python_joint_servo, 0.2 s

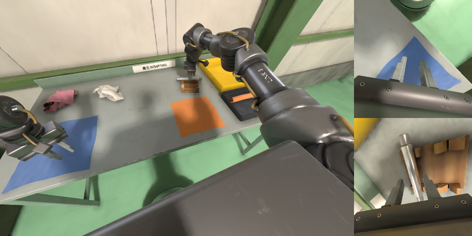R joints 97 20 -116 39 -64 7 45, 767 -379 68, 35 -14 -93, -86 34 -38, 43. L joints 127 40 -127 130 -64 15 -161, 421 284 117, 0 0 -100, -42 91 0, 30. Torso joints 634. Base. Head -22 52. Camera 120 -28 523, 57 -23 -79, -37 -93 0
right.servo_j([1.700, 0.350, -2.022, 0.674, -1.117, 0.128, 0.778])
right.gripper.move(0.043)
left.servo_j([2.223, 0.698, -2.210, 2.266, -1.120, 0.257, -2.811])
left.gripper.move(0.030)
torso.move(0.634)
base.move(0.000, 0.000, 0.000)
head.move(-0.380, 0.904)

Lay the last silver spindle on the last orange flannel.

right.servo_j([1.695, 0.346, -2.025, 0.663, -1.111, 0.131, 0.775])
